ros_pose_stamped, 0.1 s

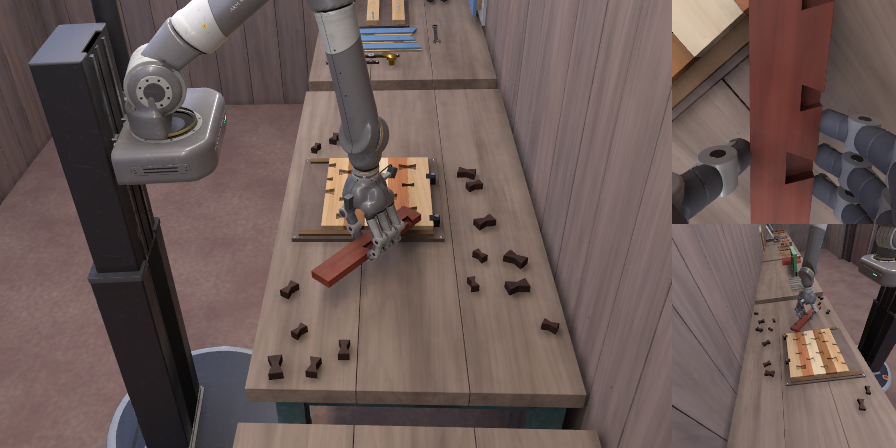R 478 -39 77, 2 1 -100, 70 -72 1, 48, tips 0 -37 175, 30 35 178, 0 35 178, -30 35 178. Base. Camera 419 -1309 1077, -1 80 -60, 100 -2 -4
pose: {position: {x: 0.4779, y: -0.0385, z: 0.0770}, orientation: {x: 0.926, y: 0.377, z: 0.012, w: 0.000}}
gripper: {position: 0.0483}
thumb: {thumb_x: 0.0000, thumb_y: -0.0370, thumb_z: 0.1751}
index: {index_x: 0.0303, index_y: 0.0346, index_z: 0.1780}
middle: {middle_x: 0.0000, middle_y: 0.0347, middle_z: 0.1780}
ring: {ring_x: -0.0303, ring_y: 0.0348, ring_z: 0.1775}
base: {forward: 0.0000, left: 0.0000, turn_left: 0.000}

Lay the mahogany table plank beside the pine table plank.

pose: {position: {x: 0.4481, y: 0.0158, z: 0.0774}, orientation: {x: 0.899, y: 0.437, z: 0.011, w: -0.005}}
gripper: {position: 0.0338}
thumb: {thumb_x: 0.0000, thumb_y: -0.0181, thumb_z: 0.1702}
index: {index_x: 0.0303, index_y: 0.0233, index_z: 0.1757}
middle: {middle_x: 0.0000, middle_y: 0.0233, middle_z: 0.1758}
ring: {ring_x: -0.0303, ring_y: 0.0245, ring_z: 0.1755}
base: {forward: -0.0001, left: 0.0000, turn_left: 0.000}
